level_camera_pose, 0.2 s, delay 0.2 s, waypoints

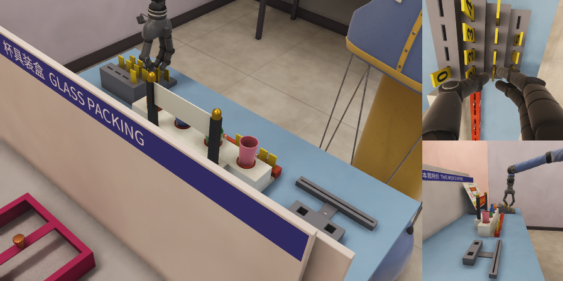R -143 839 1354, -4 100 -5, 65 6 76, 12, tips 0 -18 177, 15 17 179, -15 17 178. Base. Camera 942, 4 65 76, 100 -6 0
R464710588496600495565506576012t500500500i500500500m500500500 B500500500

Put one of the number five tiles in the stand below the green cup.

R464714588496600496566506575000t500507500i500492500m500493500 B500501500
